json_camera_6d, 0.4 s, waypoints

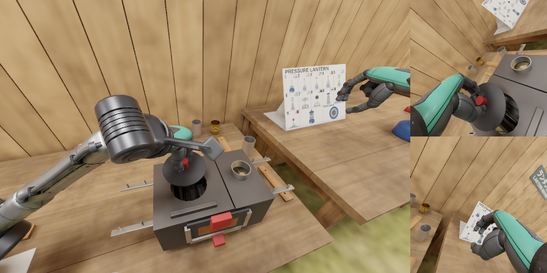R 389 -92 405, -5 42 91, -5 -91 42, 26, tips 14 26 124, 24 67 126, 7 67 125, -10 40 66, -21 39 60. L -56 65 382, -1 72 69, -24 67 -70, 13, tips 14 -29 124, 24 -58 126, 7 -55 125, -10 -43 56, -22 -42 51. Base. Head -3 23. Camera 537, 1 -79 -61
{"right": {"position": [0.389, -0.092, 0.405], "rotation": [-0.998, 0.022, -0.064, -0.047, -0.908, 0.417], "gripper": 0.026, "thumb": [0.014, 0.026, 0.124], "index": [0.024, 0.067, 0.126], "middle": [0.007, 0.067, 0.125], "ring": [-0.010, 0.040, 0.066], "little": [-0.021, 0.039, 0.060]}, "left": {"position": [-0.056, 0.065, 0.382], "rotation": [0.970, 0.174, -0.168, -0.242, 0.671, -0.701], "gripper": 0.013, "thumb": [0.014, -0.029, 0.124], "index": [0.024, -0.058, 0.126], "middle": [0.007, -0.055, 0.125], "ring": [-0.010, -0.043, 0.056], "little": [-0.022, -0.042, 0.051]}, "base": [0.000, 0.000, 0.000], "head": [-0.051, 0.401]}

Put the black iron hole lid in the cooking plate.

{"right": {"position": [0.390, -0.093, 0.403], "rotation": [-0.998, 0.029, -0.060, -0.051, -0.906, 0.420], "gripper": 0.026, "thumb": [0.015, 0.026, 0.124], "index": [0.024, 0.067, 0.126], "middle": [0.007, 0.067, 0.125], "ring": [-0.010, 0.040, 0.066], "little": [-0.021, 0.039, 0.059]}, "left": {"position": [-0.046, 0.086, 0.383], "rotation": [0.968, 0.179, -0.173, -0.249, 0.668, -0.702], "gripper": 0.000, "thumb": [0.017, -0.050, 0.118], "index": [0.021, -0.044, 0.120], "middle": [0.006, -0.048, 0.121], "ring": [-0.010, -0.043, 0.056], "little": [-0.021, -0.041, 0.051]}, "base": [0.000, 0.000, 0.000], "head": [-0.052, 0.401]}
